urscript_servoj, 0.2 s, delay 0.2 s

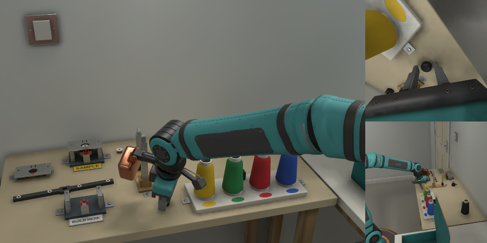R joints -16 -7 123 -12 49 -19, 599 121 21, 29 -8 -95, -63 73 -25, 37. Camera -184 581 734, 74 -48 -47, -54 -84 1
servoj([-0.2854, -0.1142, 2.1404, -0.2084, 0.8560, -0.3362])
rq_move(170)

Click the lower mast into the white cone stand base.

servoj([-0.3166, -0.1057, 2.0174, -0.1977, 1.0270, -0.2097])
